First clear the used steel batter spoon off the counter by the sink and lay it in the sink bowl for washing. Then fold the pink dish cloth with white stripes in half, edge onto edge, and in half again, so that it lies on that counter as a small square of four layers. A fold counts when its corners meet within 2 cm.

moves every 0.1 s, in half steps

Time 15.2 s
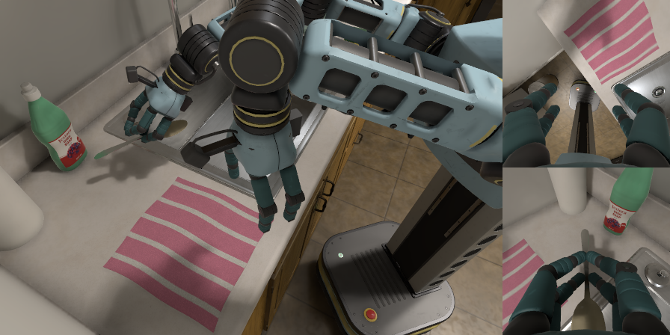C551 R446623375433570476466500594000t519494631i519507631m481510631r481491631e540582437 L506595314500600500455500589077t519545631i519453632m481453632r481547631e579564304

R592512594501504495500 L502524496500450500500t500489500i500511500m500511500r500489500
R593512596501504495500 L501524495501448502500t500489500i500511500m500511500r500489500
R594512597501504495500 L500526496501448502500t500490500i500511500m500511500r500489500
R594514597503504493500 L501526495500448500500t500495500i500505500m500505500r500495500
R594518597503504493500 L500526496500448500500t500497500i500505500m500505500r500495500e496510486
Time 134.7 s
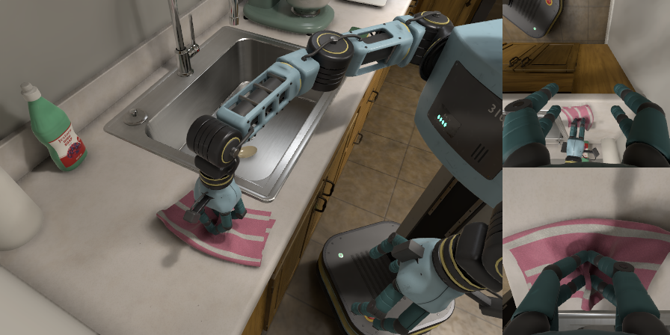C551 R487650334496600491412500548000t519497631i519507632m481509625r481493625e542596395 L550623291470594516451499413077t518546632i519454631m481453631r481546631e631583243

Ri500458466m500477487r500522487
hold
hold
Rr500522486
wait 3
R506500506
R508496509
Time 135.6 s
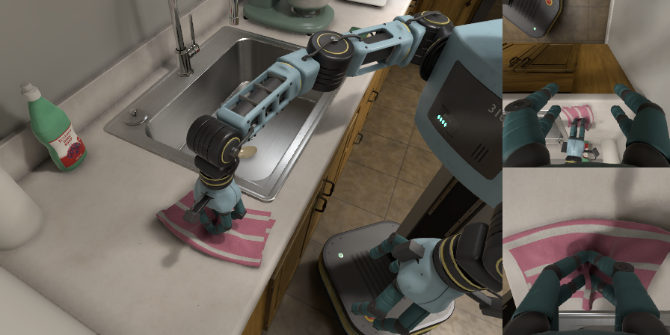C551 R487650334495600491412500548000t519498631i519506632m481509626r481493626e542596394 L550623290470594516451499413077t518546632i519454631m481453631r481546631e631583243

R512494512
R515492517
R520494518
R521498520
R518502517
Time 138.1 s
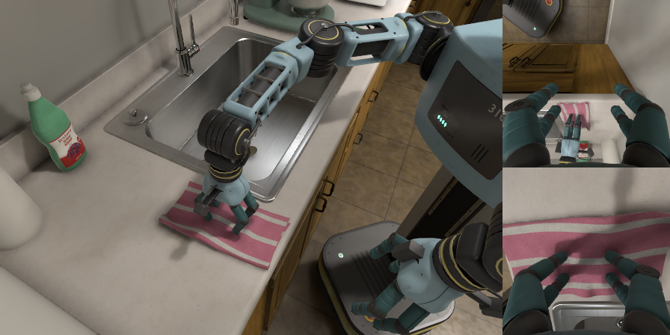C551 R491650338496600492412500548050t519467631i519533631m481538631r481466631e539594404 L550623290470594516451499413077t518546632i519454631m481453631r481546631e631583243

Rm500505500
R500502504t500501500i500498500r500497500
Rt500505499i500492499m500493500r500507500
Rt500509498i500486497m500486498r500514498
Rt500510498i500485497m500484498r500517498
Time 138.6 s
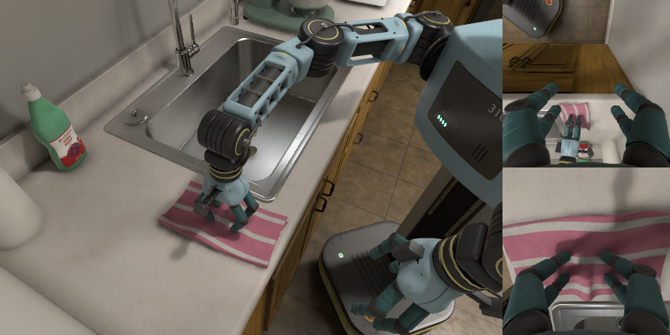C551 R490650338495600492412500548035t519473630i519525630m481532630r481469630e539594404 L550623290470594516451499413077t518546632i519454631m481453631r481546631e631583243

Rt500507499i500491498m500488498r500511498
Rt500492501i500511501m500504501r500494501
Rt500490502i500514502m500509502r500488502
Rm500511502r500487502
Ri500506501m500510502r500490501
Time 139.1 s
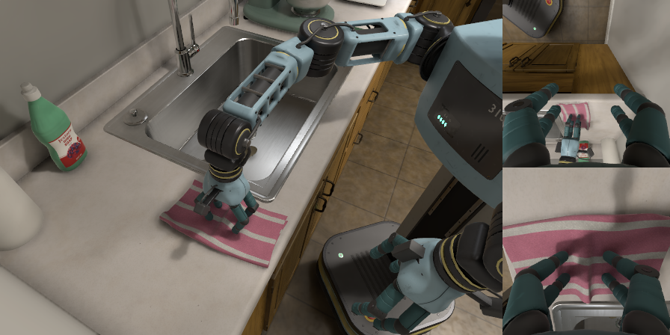C551 R491650338495600492412500548048t519467631i519532631m481532631r481466631e539594404 L550623290470594516451499413077t518546632i519454631m481453631r481546631e631583243

hold
Rm500506501
R501504502
Rm500503500r500499500
Rr500501500
Rm500501500r500502500
Rr500503500
R499498503m500500501r500504500
R499490503r500504500
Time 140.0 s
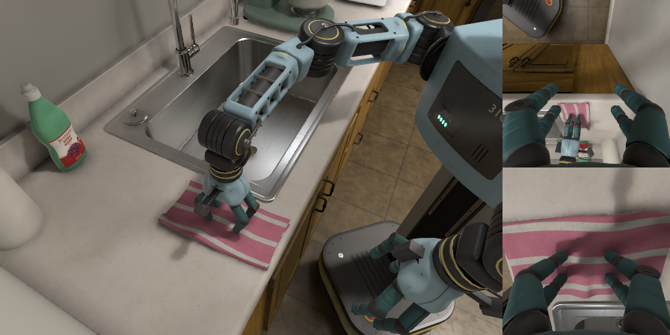C551 R491650338495600492412500548050t519467631i519533631m481536631r481463631e539594404 L550623291470594516451499413077t518546632i519454631m481453631r481546631e631583243

R497482499500500500500m500499501r500504500
R497474495502500499500m500499500r500502500
R494472490503500498500m500498499
R494476487505500497500m500498499
R497484490505500497500
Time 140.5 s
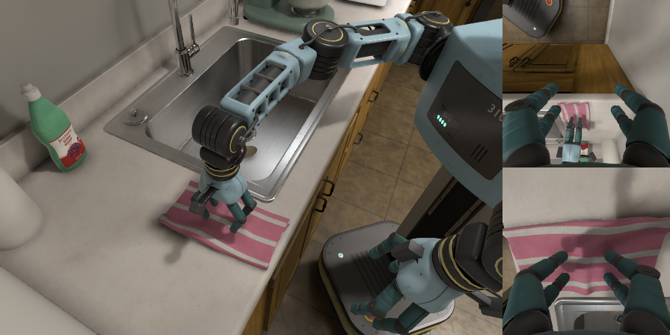C551 R489646336496600494412500548050t519467631i519533631m481534631r481466631e541593399 L550623291470594516451499413077t518546632i519454631m481453631r481546631e631583243

R500492496
hold
hold
hold
hold
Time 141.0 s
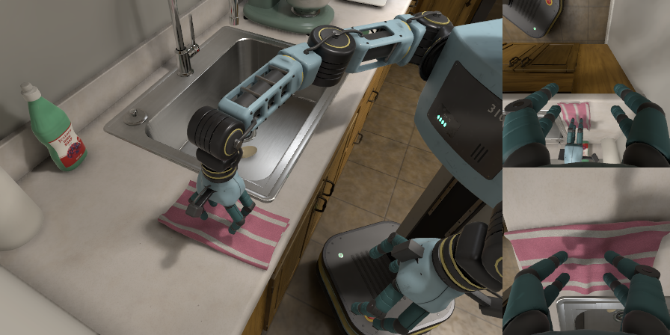C551 R489645336497600495412500548050t519467631i519533631m481534631r481466631e543593395 L550623291470594516451499413077t518546632i519454631m481453631r481546631e631583243

R504500502t500503500i500497500m500497500r500503500
R504506500502496499500t500504499i500494499m500494499r500506499
R508516498503492498500t500502500i500498500m500498500r500503500
R508524498505492497500m500499500
R508528498
R505528501
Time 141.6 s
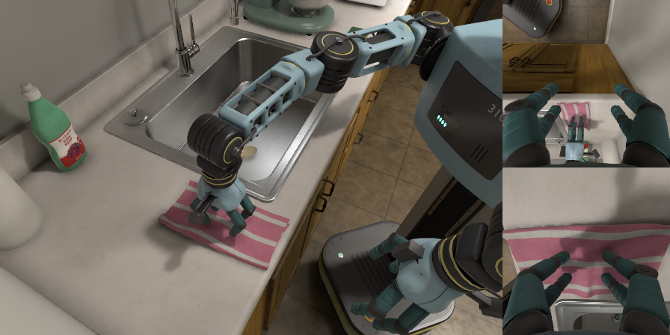C551 R490648335499600497411500545045t519469631i519530631m481531631r481470631e544595391 L550623290470594516451499413077t518546632i519454631m481453631r481546631e631583243

R504524502
R502518503
R502514503
R502512503
R502508503t500504500i500497500m500497500r500503500
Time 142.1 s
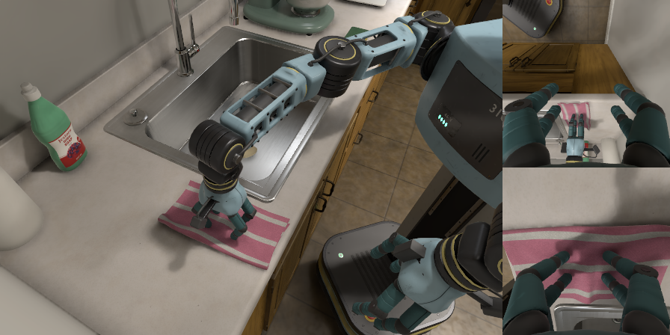C551 R490651335499600498411500545045t519469631i519531631m481531631r481470631e545596390 L550623290470594516451499413077t518546632i519454631m481453631r481546631e631583243

R502506503t500505500i500495500m500496500r500504500
Rt500505500
Rt500505500i500495500m500496501r500504501
R501504502t500505500i500495500m500496501r500504501
Rt500505500i500495500m500496501r500504501
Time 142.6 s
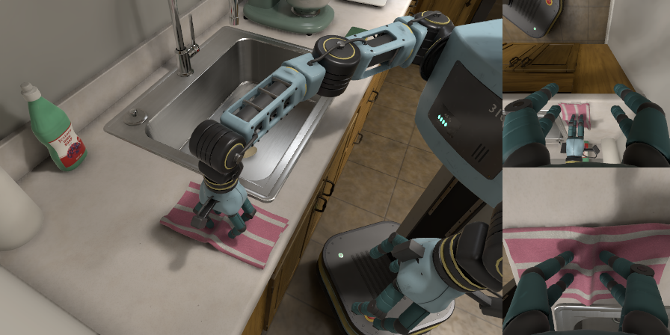C551 R490650335499600498411500545034t519475631i519526631m481528631r481473631e544596390 L550623291470594516451499413077t518546632i519454631m481453631r481546631e631583243

Rt500505500i500495500m500495500r500505500
Rt500505500i500495500m500495500r500505500
Rt500505500i500495500m500495500r500505500
Rt500505500i500495500m500495500r500505500
R502504503t500505500i500495500m500495500r500505500
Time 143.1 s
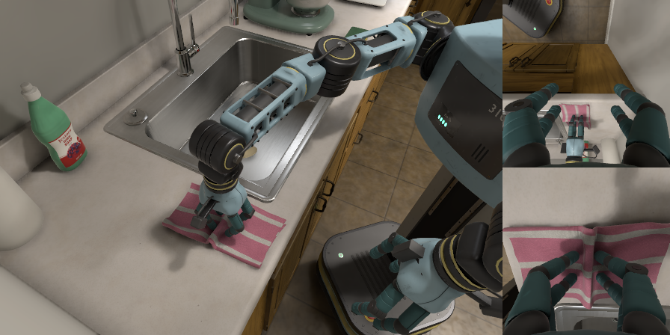C551 R490650335499600498411500545018t519484631i519518631m481522631r481479631e545596390 L550623291470594516451499413077t518546632i519454631m481453631r481546631e631583243

Rt500506500i500495500m500495500r500504500
Rt500505500i500495500m500495500r500504500
Rt500506500i500495500m500496500r500504500
Rt500506500i500495500m500496500r500504500
Rt500506500i500495500m500496501r500504501
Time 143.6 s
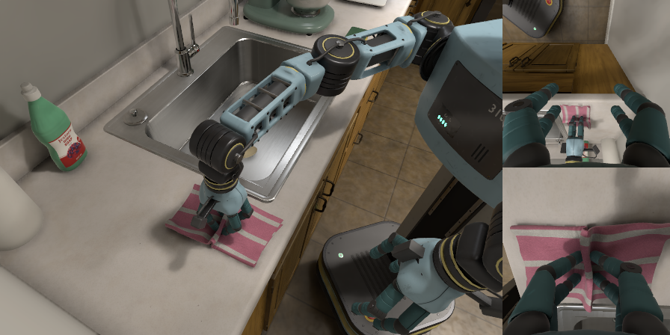C551 R490650335499600498411500545005t519491631i519513631m481516631r481484630e544596391 L550623291470594516451499413077t518546632i519454631m481453631r481546631e631583243

Rt500506500i500495500m500496501
Rt500506499i500494499m500496500r500504500
Rt500504499i500493499m500495500r500505500
Rt500502499i500497499m500495500r500505500
Rm500495500r500505500
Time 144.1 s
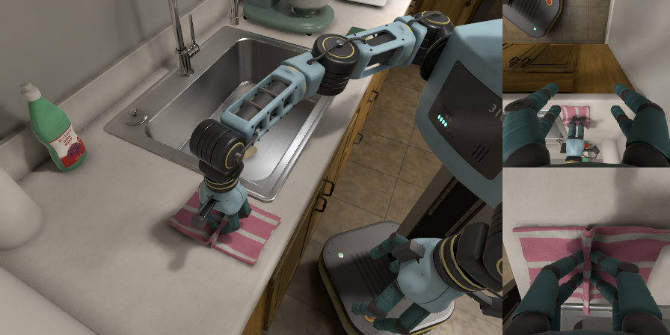C551 R490650335499600498411500545001t519494632i519511632m481511631r481490631e544596391 L550623291470594516451499413077t518546632i519454631m481453631r481546631e631583243

Rm500495500r500505500
Rm500494500r500505500
Rt500505498i500494498m500495498r500504498
Rt500516492i500477489m500479489r500520489
R501504502t500525485i500464477m500466477r500534477
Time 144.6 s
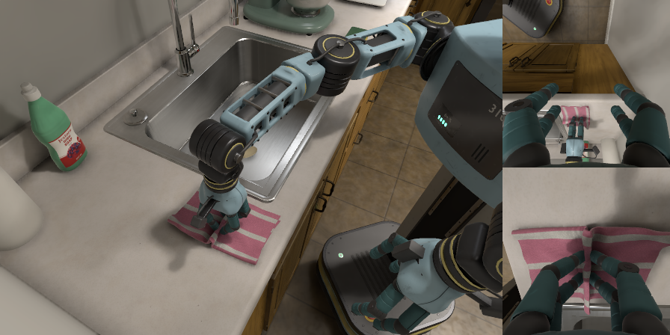C551 R490650335499600498411500545000t519495632i519511632m481508632r481491632e544596391 L550623290470594516451499413077t518546632i519454631m481453631r481546631e631583243

R501504502t500529480i500458468m500461469r500540469
hold
Ri500459469
hold
R502504503
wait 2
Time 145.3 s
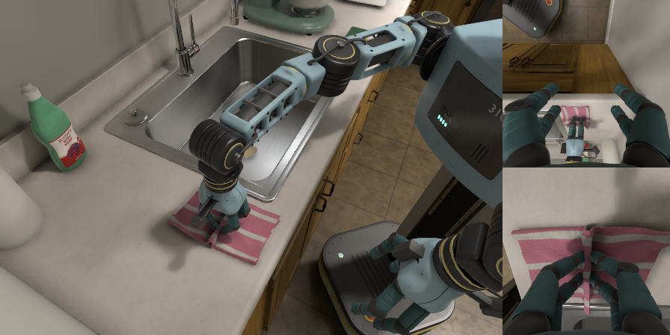C551 R490650335499600498411500545000t519495632i519511632m481508632r481492631e544596391 L550623291470594516451499413077t518546632i519454631m481453631r481546631e631583243

hold
R501486502497500502500
R503468501497502502500
R503440501493504504500
R505416501493508504500
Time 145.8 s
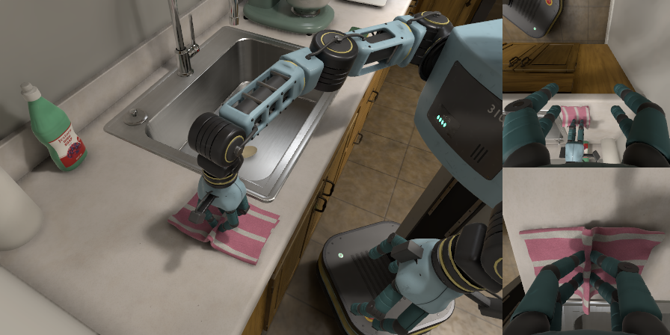C551 R490647334498600497411500546000t519495632i519511632m481508632r481492631e544594392 L549623290470594516451499413077t518546632i519454631m481453631r481546631e631583243

R507404500490512503500 L504498502
R508404498490516503500
R507422496491528501500
R506444494491538501500
R506464494492546498500
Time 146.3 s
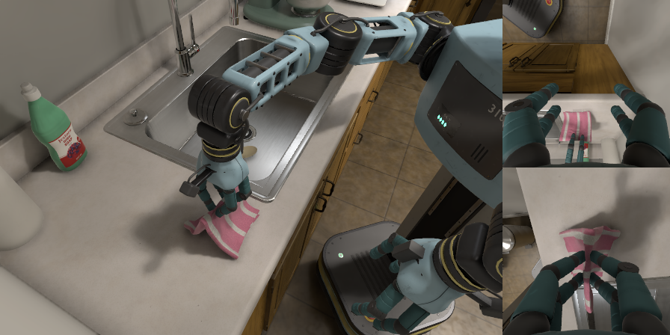C551 R490630333495599491419501559000t519495632i519511632m481508632r481492631e544586395 L550623290470594516451499413077t518546632i519454631m481453631r481546631e631583243

R506472494491550496500
R507476496492552495500
R506478494492552495500
R506480494492552495500
R505480492493552497500
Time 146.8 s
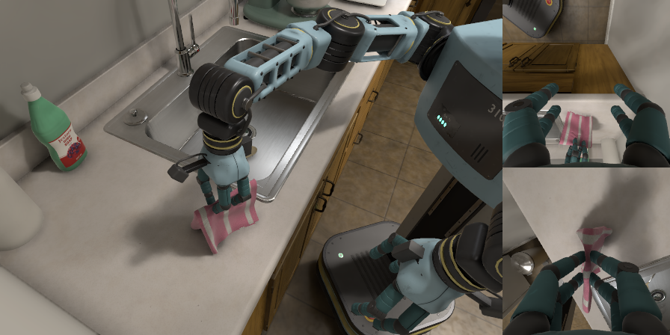C551 R491626331495599488444507582000t518495632i519511632m481508631r481492631e544584395 L550623290470594516451499413077t518546632i519454631m481453631r481546631e631583243

R504482491492552498500
R503484489492552498500
R503486486491552496500
R502486485491552496500
R501488483488552496500
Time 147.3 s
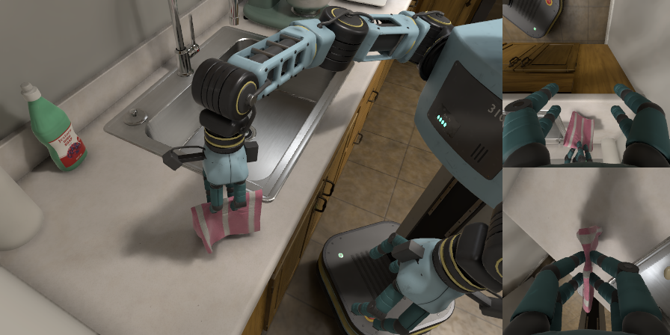C551 R491623328492599485475513596000t518495632i519511632m481508631r481492631e545583394 L550623290470594516451499413077t518546632i519454631m481453631r481546631e631583243

R499488479484550496500
R499492475481550495500
R497494472477548497500
R496496467477548497500
R495498465477548497500
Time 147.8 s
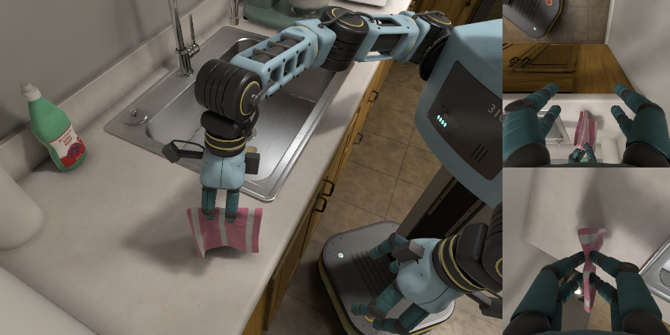C551 R490622323489597477504524597000t518495632i519511632m481508631r481492631e545583393 L550623290470594516451499413077t518546632i519454631m481453631r481546631e631583243

R493500465477548497500
R493502465477548497500
R491502461474544499500
R486504457472540500500
R478506448464530506500
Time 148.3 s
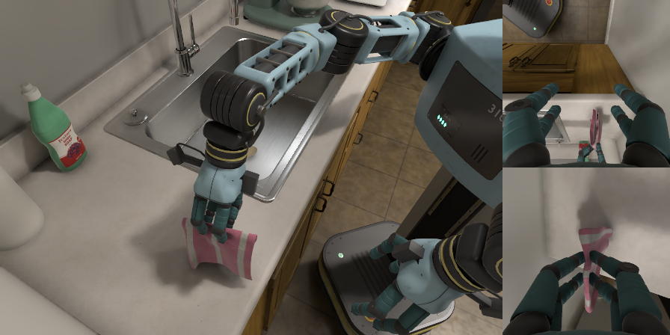C551 R488622314481592466535539585000t518495632i519511632m481508631r481492631e545584393 L550623290470594516451499413077t518546632i519454631m481453631r481546631e631583243

R469508437458522511500
R466510432457514517500
R464510433458510519500
R469508444464506517500
R474506457469506514500
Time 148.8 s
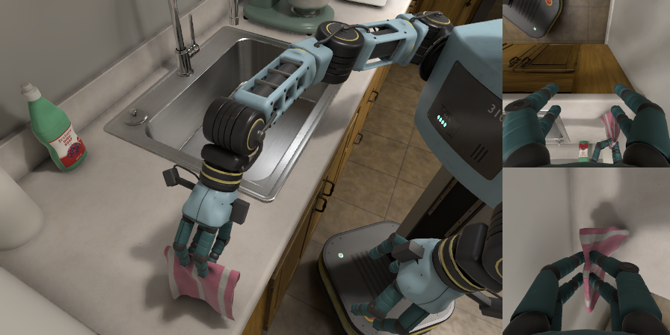C551 R481624301470578446537562569000t518495632i519511632m481507631r481492631e545589391 L550623290470594516451499413077t518546632i519454631m481453631r481546631e631583243

R484502474
R493502488
hold
R501498502498500504500
hold
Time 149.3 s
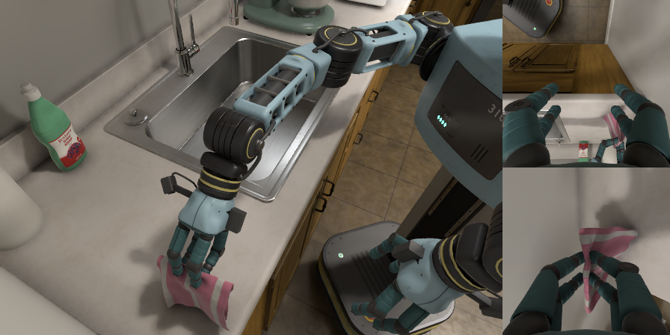C551 R479625298467574441536568564000t518495632i519511632m481507631r481492631e545591391 L550623290470594516451499413077t518546632i519454631m481453631r481546631e631583243

hold
hold
hold
hold
hold
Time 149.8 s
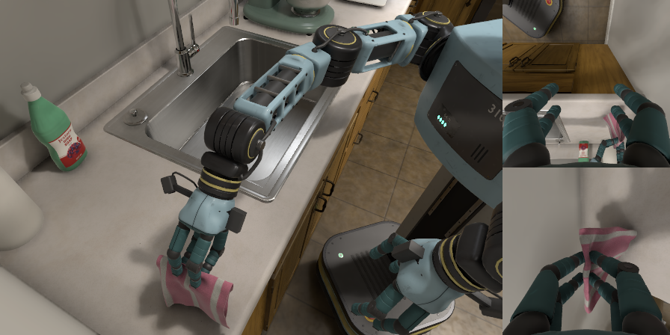C551 R479624298466573441536568564000t518495632i519511632m481507631r481492631e544591392 L550623290470594516451499413077t518546632i519454631m481453631r481546631e631583243

hold
R506496510
R512494521
R522490536
R530490550497500499500
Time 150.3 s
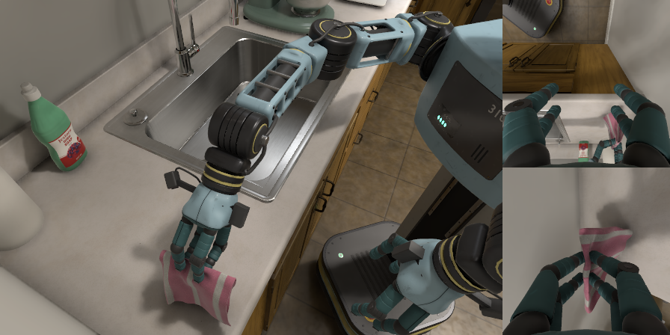C551 R481624301466573441536568564000t518495632i519511632m481507631r481492631e543590396 L550623290470594516451499413077t518546632i519454631m481453631r481546631e631583243

R536494563496500500500
R540502569494500501500
R544512572492500502500e483480606
R545524571492498502500e489486602
R544532569492498502500e495492596
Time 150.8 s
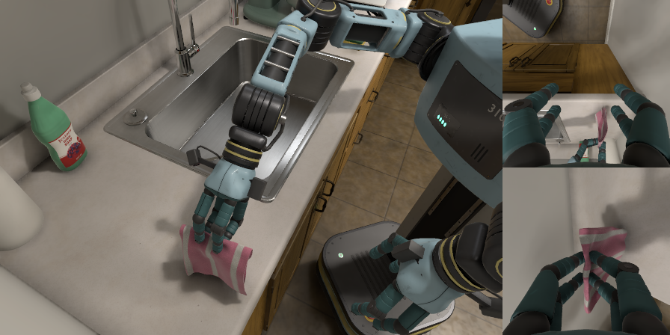C551 R488625313464570438534572561000t518495632i519511632m481507631r481492631e538586416 L550623290470594516451499413077t518546632i519454631m481453631r481546631e631583243

R541540568492498502500e498502590
R540542567491500505500e500508582
R539546565493500504500
R539546565493500504500
R540546562492498502500
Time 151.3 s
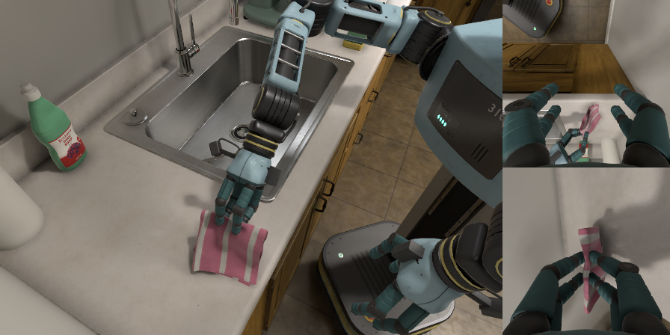C551 R494633325462565434532576557000t518495632i519511632m481507631r481492631e538586432 L550623290470594516451499413077t518546632i519454631m481453631r481546631e631583243

R537548562492498502500
R538548559
R535550554497500502500
R532548549
R524542539
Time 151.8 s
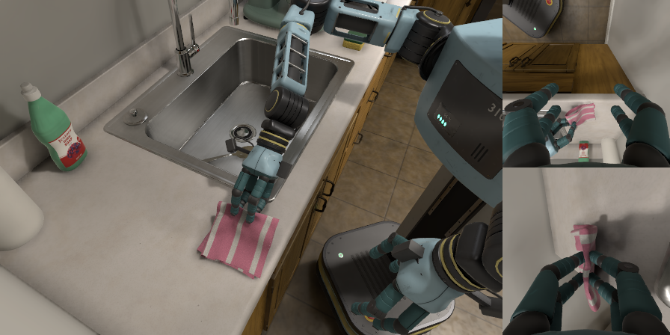C551 R500642335461563432531578555000t518495632i519511632m481507631r481492631e540592445 L550623291470594516451499413077t518546632i519454631m481453631r481546631e631583243

R519532531
R512520521
hold
hold
hold
hold
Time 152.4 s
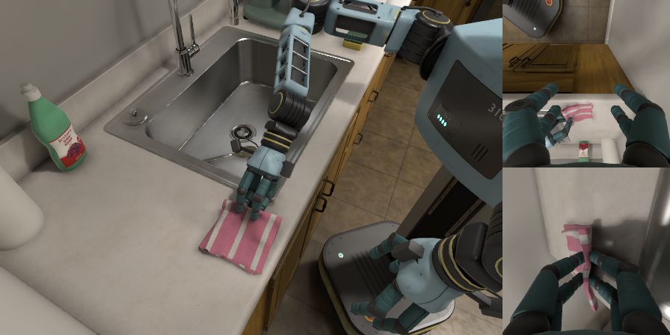C551 R502646339462563432531578555000t518495632i519511632m481507631r481492631e541594449 L550623291470594516451499413077t518546632i519454631m481453631r481546631e631583243

hold
hold
R500498500
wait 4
R498498504
R494498506
R487498510
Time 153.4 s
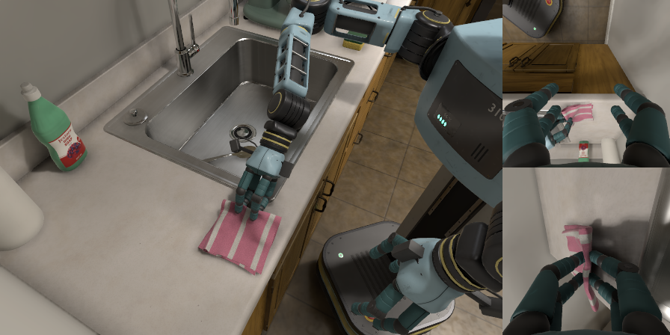C551 R501646339462563432531578555000t518495632i519511632m481507631r481492631e541594448 L550623291470594516451499413077t518546632i519454631m481453631r481546631e631583243

R483500515
R480500517
R478500518
R482500516
R485500514
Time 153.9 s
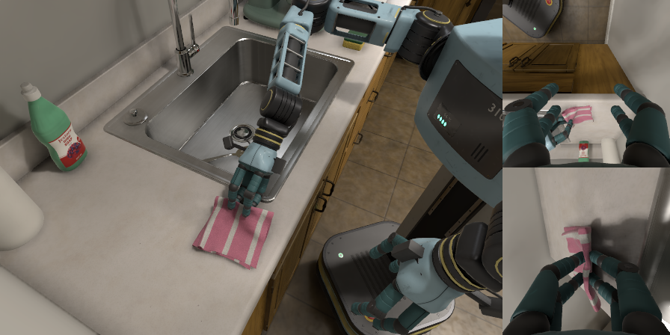C551 R498646341462563432531578555000t518495632i519511632m481507631r481492631e541594450 L550623291470594516451499413077t518546632i519454631m481453631r481546631e631583243

hold
hold
R499498503
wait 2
Rt501528481m500462471r500538470
Rt501519487i500469479m500472480r500529480
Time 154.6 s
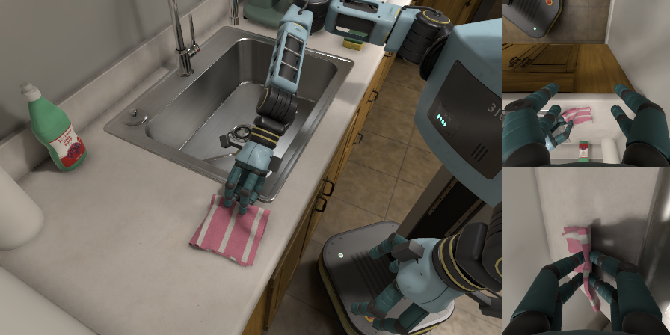C551 R496646342462563432531578555000t518495632i519511632m481507631r481492631e542594450 L550623291470594516451499413077t518546632i519454631m481453631r481546631e631583243

Rt501500496i500491493m500494494r500507494
Rt501486499i500508499m500511499r500490499
Rt501484500i500512500m500514500r500486500
Rt501484501i500514501m500515501r500485501
Rt500494501i500507501m500508501r500492501
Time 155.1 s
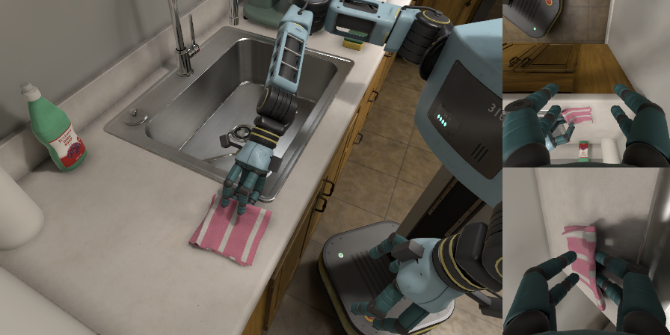C551 R496646342462563432531578555026t519478631i519520631m481521631r481480631e542594450 L550623291470594516451499413077t518546632i519454631m481453631r481546631e631583243

Rt500500501m500502501r500498501
Rt500502500i500499500r500501500
Ri500499500r500501500
R502498503t500498500i500502500m500501500r500498500
R506492510e504490507
R512486521
R520474533m500501500
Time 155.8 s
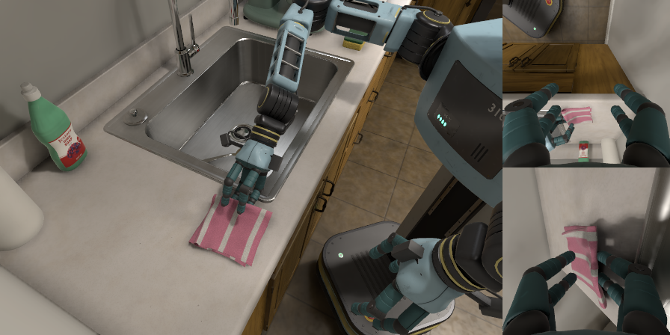C551 R497645343461563432531578555029t519477631i519523631m481522631r481477631e542593451 L550623290470594516451499413077t518546632i519454631m481453631r481546631e631583243

R526464543t500495500i500505500m500506500r500494500
R517450543507500496500t500492500i500508500m500508500r500492500
R507440538515500491500i500507500
R487432522526500484500i500504500
R473428505534500479500t500499500
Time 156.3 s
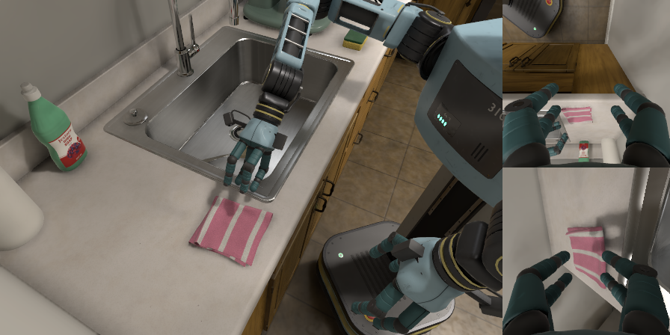C551 R498637350463568436533574559044t519470631i519530631m481530631r481470631e545588456 L550623291470594516451499413077t518546632i519454631m481453631r481546631e631583243

R465428493538498477500
R464432487536498478500
R469440488531498481500
R477452488524500485500
R487470494515500491500
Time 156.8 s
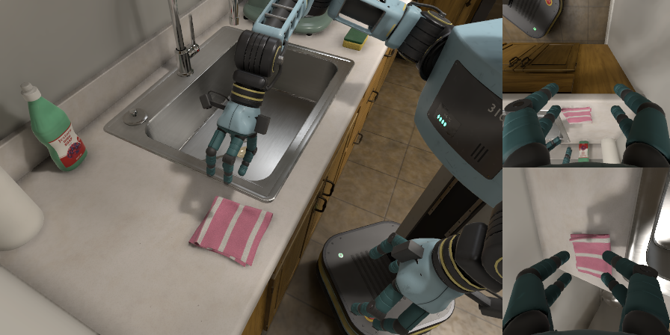C551 R492625349474584453541554574044t519469631i519530631m481530631r481469631e542580443 L550623290470594516451499413077t518546632i519454631m481453631r481546631e631583243

hold
hold
R501496502
hold
hold
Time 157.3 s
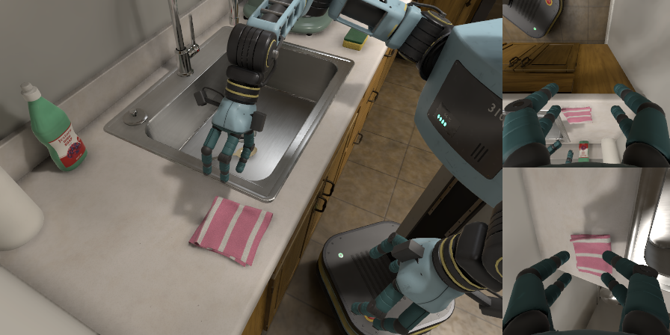C551 R491623348475587456542550575044t519469631i519530631m481530631r481469631e541579440 L550623291470594516451499413077t518546632i519454631m481453631r481546631e631583243

R499500498499494503500t500505500i500496500m500495500r500505500
R497504495501488506500t500508499i500489498m500489498r500511498
R494508490503478512500t500504500i500496500m500496500r500504500e497504490
R492512486503470517500t500509498i500487497m500487497r500513497e494506487
R489514481504464519500t500499501i500502501m500502501r500498501
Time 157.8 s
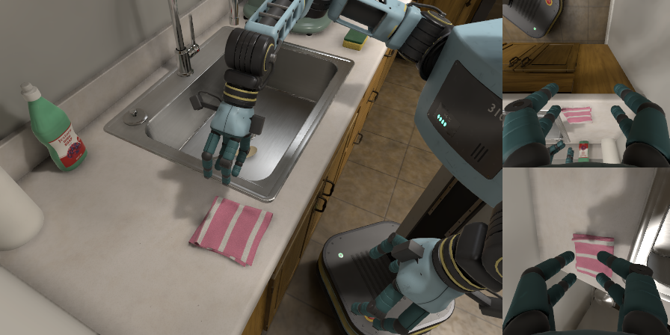C551 R490624346475586455530551580026t519478630i519521630m481520630r481479630e541579439 L550623291470594516451499413077t518546632i519454631m481453631r481546631e631583243

R486514481504460521500
R485514479505456523500m500506501
R485514479504454526500t500498500
R485516479506454525500
R485516479504454526500
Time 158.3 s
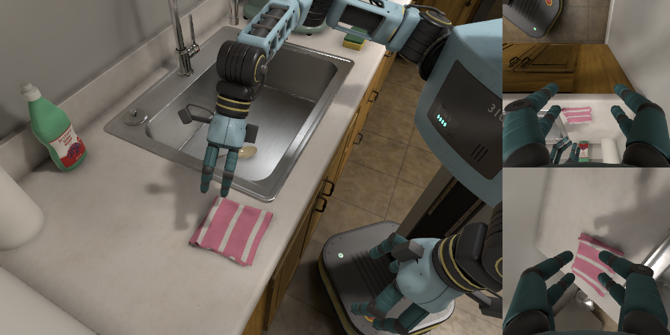C551 R487627342476584451502551586034t519474631i519525631m481526631r481475631e539582436 L550623291470594516451499413077t518546632i519454631m481453631r481546631e631583243

R485516479504456526500
R485516479504456526500
R485516479505456523500
R485514479505454523500
R484516477505454523500
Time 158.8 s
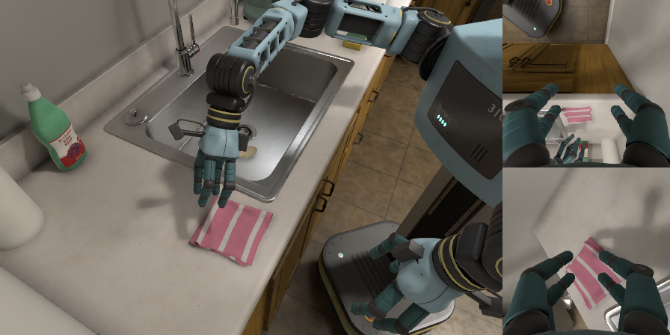C551 R484631337479582446465546582035t519474631i519525631m481526631r481474631e538587432 L550623290470594516451499413077t518546632i519454631m481453631r481546631e631583243

R485518476504454526500
R483518475504456526500
R483520473504456526500
R480520470506456525500
R480524470506454525500
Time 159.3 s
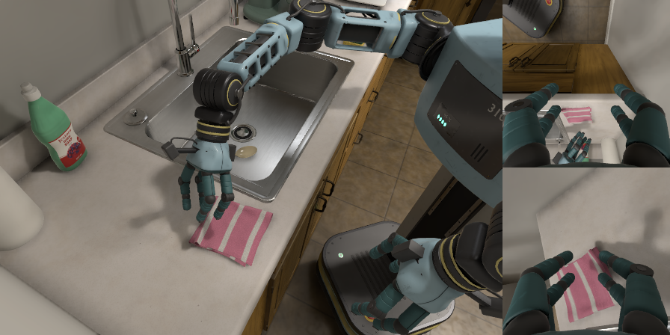C551 R480634332483580443436535568035t519474631i519525631m481526631r481474631e536592425 L550623291470594516451499413077t518546632i519454631m481453631r481546631e631583243

R480522470506454525500
R480522470503454524500
R482522471505456523500
R483520473504460521500
R487518478502466520500
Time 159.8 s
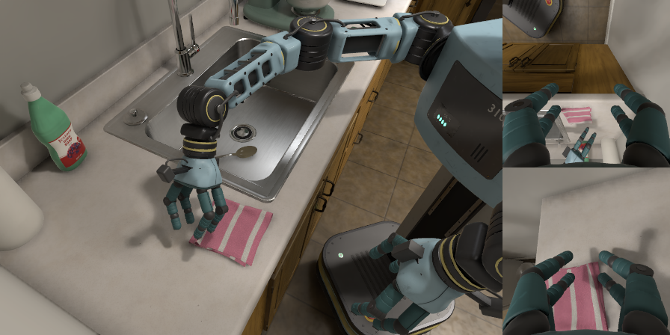C551 R476638326488580441416524549035t519474631i519525631m481526631r481474631e537597414 L550623290470594516451499413077t518546632i519454631m481453631r481546631e631583243

R490512483502474515500
R495508491502484511500
hold
hold
hold
hold
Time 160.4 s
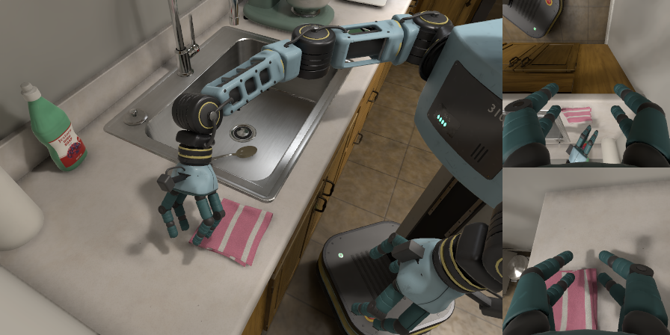C551 R475640324489580441410517539035t519474631i519525631m481526631r481474631e538599409 L550623290470594516451499413077t518546632i519454631m481453631r481546631e631583243

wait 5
R504504502
R503512501
R502524499
R501530497
R499532498
